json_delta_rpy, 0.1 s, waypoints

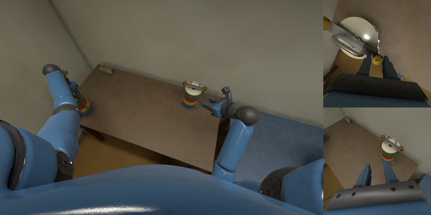R 481 -208 1108, 64 39 -66, 59 -80 9, 36. L 548 597 983, 0 0 -100, 17 -99 0, 33. Base. Camera 97 5 1697, 50 4 -87, 7 -100 0

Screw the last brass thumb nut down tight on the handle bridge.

{"right": {"position": {"x": -0.5, "y": 0.3, "z": -0.2}}, "left": {"position": {"x": -0.1, "y": 0.9, "z": -0.7}, "rotation": {"roll": 0.0, "pitch": 0.0, "yaw": -0.3}, "grip": 0.00}, "base": {"forward": 0.1, "left": 0.6, "turn_left": 0.0}}
